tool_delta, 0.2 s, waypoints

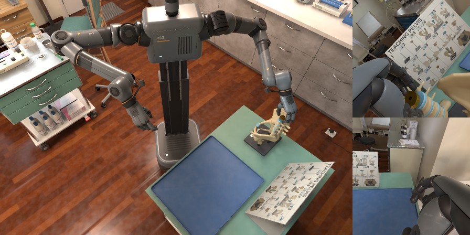R -136 914 606, 43 89 17, 26 6 -96, 28, tips 17 16 108, 27 77 109, 6 43 74, -13 40 67. L 534 1092 746, 1 100 -2, -43 2 90, 34, tips 17 -22 123, 26 -73 125, 6 -72 124, -13 -40 66. Base. Camera 1389, -3 82 57, 100 3 0

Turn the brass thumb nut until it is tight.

R499501500500500500499t500500500i500500500m500500500r500500500 L501498500501498449501t500501500i500500500m500500500r500500501
